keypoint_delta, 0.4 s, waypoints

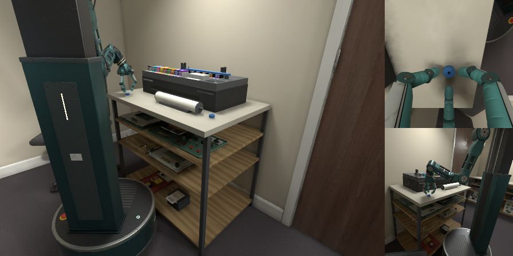R -425 284 1334, 0 100 0, -96 0 -27, 42, tips 0 -29 153, 25 15 152, -25 15 152. Base. Camera 1107, 1 38 92, 100 -2 0

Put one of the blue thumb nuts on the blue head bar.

R500527500505500502496500499i499500500m501500500 B500500500
